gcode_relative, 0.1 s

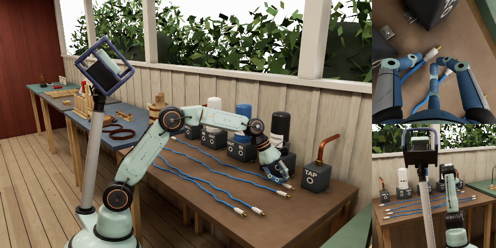R 551 -383 43, 23 -48 -84, -91 -41 -1, 19, tips 0 -36 146, 12 7 147, -2 1 143. Base. Camera -387 -959 607, 58 76 -29, 79 -61 -2

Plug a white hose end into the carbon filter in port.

G91 G1 X-0.2 Y0.0 Z-7.4 A0.1 B-0.3 C-0.4 S18.9
